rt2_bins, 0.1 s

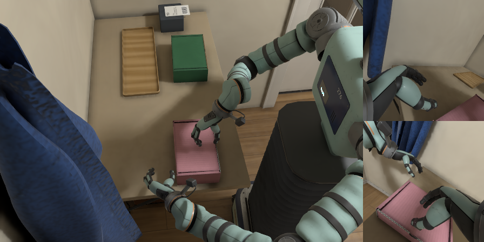R 425 19 979, -10 25 -96, 99 3 -10, 37, tips 13 15 105, 18 64 105, 3 63 105. L 572 112 952, -8 -89 -44, -100 8 1, 47, tips 12 -9 105, 18 -69 105, 4 -68 105. Base. Camera 514 599 1881, -1 -59 -80, -100 2 -1

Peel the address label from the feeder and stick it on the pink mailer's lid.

0 133 109 134 125 125 124 157 128 123 129 128 129 129 128 126 129 113 131 135 142 131 135 109 128 128 128 128 128 128 128 128 128 128 128 128
